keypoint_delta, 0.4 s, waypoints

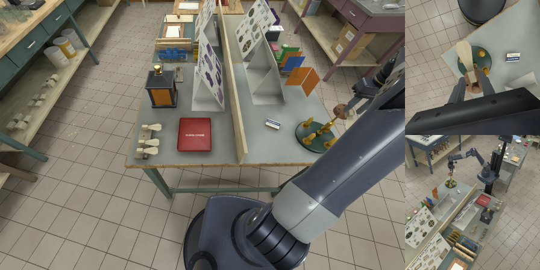R 574 475 420, -1 100 0, -97 -1 24, 34. Base. Camera 1590, 0 84 54, 100 0 0

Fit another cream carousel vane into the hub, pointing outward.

R453470499501501503499501496 B500500500
